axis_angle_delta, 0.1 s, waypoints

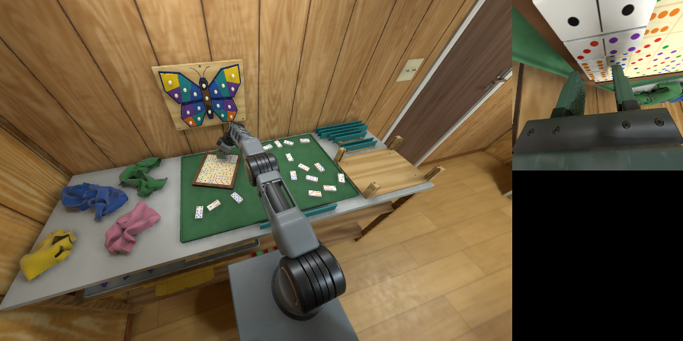R 739 132 52, 19 46 -87, -92 39 0, 38. Base. Camera 16 144 689, 64 -19 -75, -28 -96 0

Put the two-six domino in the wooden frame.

position: -0.8 -1.1 2.4; rotation: 0.13 0.64 -0.75 0.6; gripper: 4.2
base: 0.0 0.0 0.0
